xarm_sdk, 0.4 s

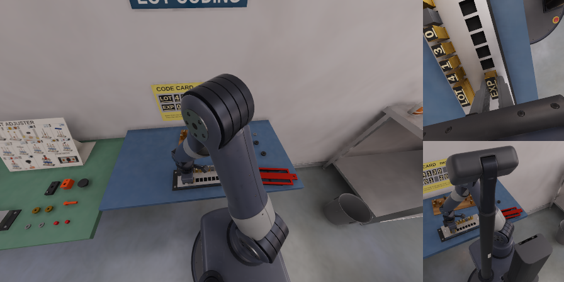R 328 219 45, 0 -1 -100, -100 0 0, 16. Base. Head -6 50. Camera 17 146 713, 63 -7 -77, -11 -99 0
arm.set_servo_cartesian([328.4, 218.8, 45.0, 179.9, -0.3, -90.1])
arm.set_gripper_position(120)
base.move(0.0, 0.0, 0.0)
head.move(-6.2, 50.4)

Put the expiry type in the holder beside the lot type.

arm.set_servo_cartesian([328.6, 218.7, 44.5, 179.9, -0.4, -90.1])
arm.set_gripper_position(236)
